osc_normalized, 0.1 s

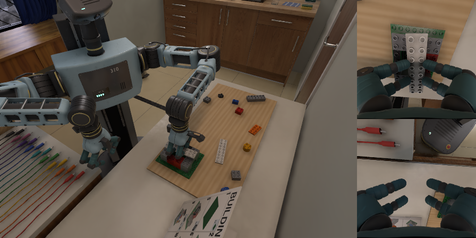R 385 -133 877, 0 0 -100, -50 87 0, 32, tips 19 -24 109, 19 24 109, -19 24 109, -19 -24 109. L 475 126 830, 0 1 -100, 51 -86 -1, 20, tips 19 18 109, 19 -18 109, -19 -18 109, -19 18 109. Base. Camera 870 -124 1451, -61 38 -69, 54 84 -2

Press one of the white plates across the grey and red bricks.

[0.000, 0.000, 0.000, 0.000, 0.000, 0.000, 0.42, 0.000, 0.000, 0.000, 0.000, 0.000, 0.000, 0.000, 0.000, 0.000, 0.000, 0.000, 0.000, 0.002, -0.009, 0.006, 0.000, 0.000, 0.000, 0.91, 0.000, 0.000, 0.000, 0.000, 0.000, 0.000, 0.000, 0.000, 0.000, 0.000, 0.000, 0.000, 0.000, 0.000, 0.000]
